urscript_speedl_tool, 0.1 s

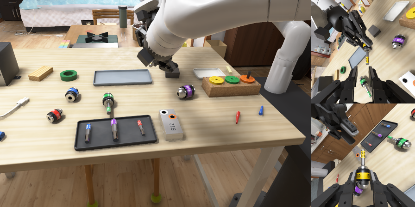R 24 266 674, 7 66 -75, -78 50 36, 29. L 0 229 564, -17 60 78, 70 63 -33, 26. Camera 413, 3 56 83, 100 -5 0

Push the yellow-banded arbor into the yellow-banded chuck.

speedl(in_tool([-0.077, 0.036, 0.064, -0.60, -0.07, -0.72]), a=5) # right
rq_move(255) # right
speedl(in_tool([-0.052, 0.007, -0.042, -0.10, -0.20, -1.10]), a=5) # left
rq_move(176) # left
